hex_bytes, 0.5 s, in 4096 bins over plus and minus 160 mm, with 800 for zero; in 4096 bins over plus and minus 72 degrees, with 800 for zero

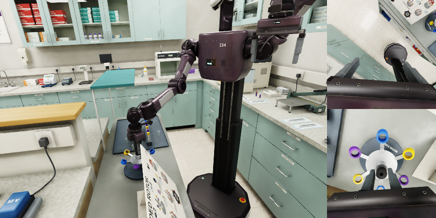R -168 554 823, 0 100 0, 60 0 -80, 31. L 354 76 600, 0 100 0, -72 0 70, 110. Base. Camera 684, -2 36 93, 100 5 0

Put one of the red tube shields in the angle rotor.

7F97FE7FD80080457DA28800800800800800800000800800800
